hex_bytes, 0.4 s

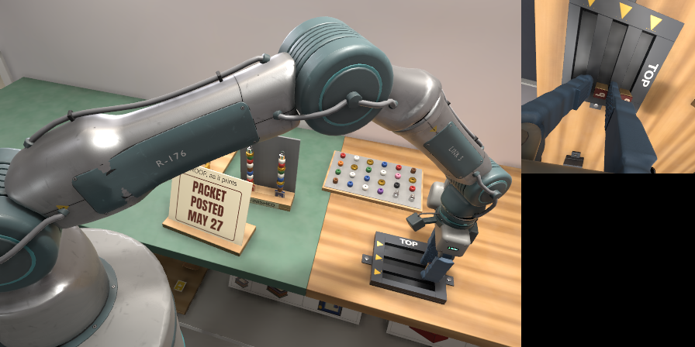R 375 655 479, 0 100 2, 30 -1 95, 26. Base. Camera 686, 1 65 76, 100 -2 0

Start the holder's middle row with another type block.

80280D791800800800B62800800800
